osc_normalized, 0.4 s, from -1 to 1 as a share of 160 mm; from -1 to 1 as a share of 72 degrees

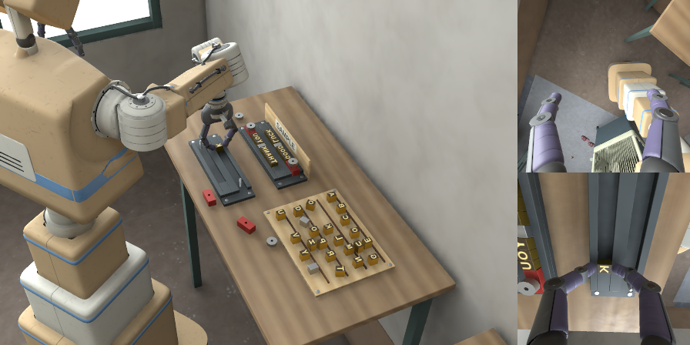R 453 -152 29, 0 0 -100, -82 57 0, 24, tips 0 -20 146, 0 20 146. L 346 300 275, 0 0 -100, 0 -100 0, 126, tips 0 75 146, 0 -74 147. Base. Camera -711 -996 1239, 63 38 -68, 52 -85 0

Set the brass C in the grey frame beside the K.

[-0.003, -0.015, 0.035, 0.000, 0.000, 0.000, 0.58, 0.000, -0.013, 0.001, 0.000, 0.000, 0.000, 0.000, 0.000, 0.000, 0.000, 0.000, 0.000, -1.00, 0.000, 0.000, 0.000, 0.000, 0.000, 0.000, 0.000, 0.000, 0.000]
